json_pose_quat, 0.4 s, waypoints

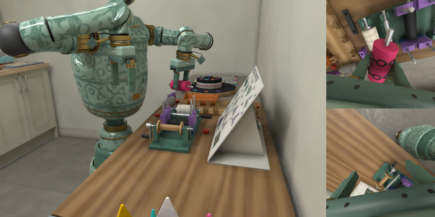R 363 -330 260, 0 0 -100, -90 43 0, 110. L 371 45 185, -16 5 -99, -27 -96 0, 48. Base. Camera 883 -932 424, -50 81 -30, 85 52 -3
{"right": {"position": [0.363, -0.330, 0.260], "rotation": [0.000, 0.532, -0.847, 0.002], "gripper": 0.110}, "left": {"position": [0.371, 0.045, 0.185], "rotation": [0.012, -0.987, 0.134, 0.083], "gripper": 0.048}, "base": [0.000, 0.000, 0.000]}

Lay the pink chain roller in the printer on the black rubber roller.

{"right": {"rotation": [0.000, 0.532, -0.847, 0.001]}, "left": {"position": [0.408, -0.037, 0.203], "rotation": [-0.010, -0.992, -0.081, 0.100], "gripper": 0.040}}
